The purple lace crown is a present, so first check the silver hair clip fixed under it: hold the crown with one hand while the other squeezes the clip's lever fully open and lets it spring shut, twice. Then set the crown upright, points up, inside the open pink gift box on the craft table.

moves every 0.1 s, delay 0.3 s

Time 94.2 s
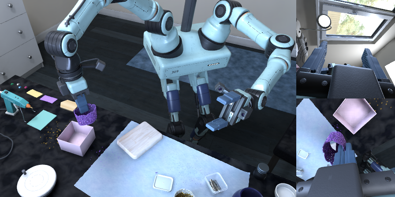C542 R442642393511599497452509587003e469568460 L544618365427469439523405521076e629624461

R487518505e487515500
Re492508501
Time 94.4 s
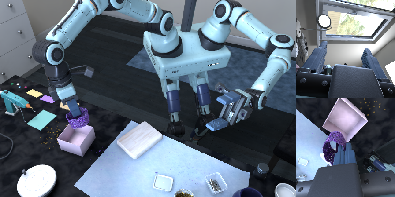C542 R436649396517599498460508591003e465574459 L544618365427469439523405521076e629624461

R498503501500501500500
hold
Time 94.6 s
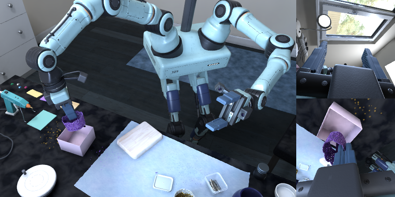C542 R433653397519598499464508593003e463577459 L544618365427469439523405521076e629624461

hold
hold
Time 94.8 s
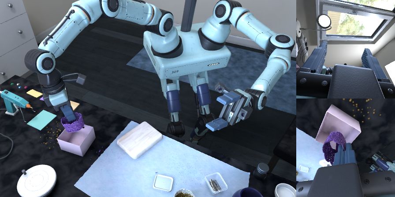C542 R432654398518598499465508593003e462578459 L544618365427469439523405521076e629624461

R501504499500500499500
R502510499
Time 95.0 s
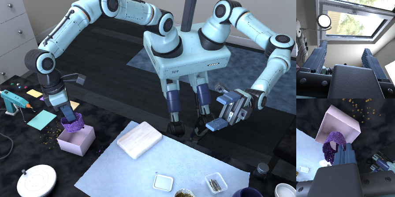C542 R432654398519598498465508593003e462578459 L544618365427469439523405521076e629624461

R502519499
R501526499
R501530500
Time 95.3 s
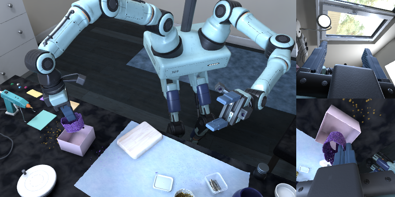C542 R432655398519598499465508593003e461579459 L544618365427469439523405521076e629624461

R500531500499500500500
R500528500
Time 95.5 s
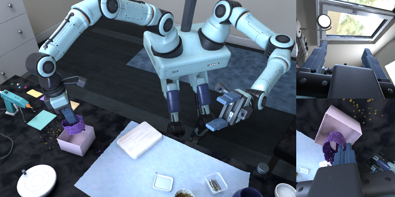C542 R433659397519598499465508593003e461580458 L544618365427469439523405521076e629624461

R500525501
R500519500
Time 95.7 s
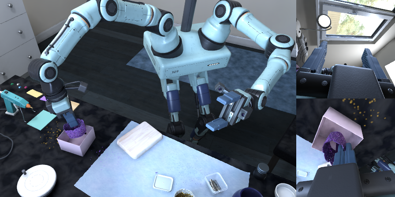C542 R433664397520598498465508593003e460582458 L544618365427469439523405521076e629624461

R500513500
hold
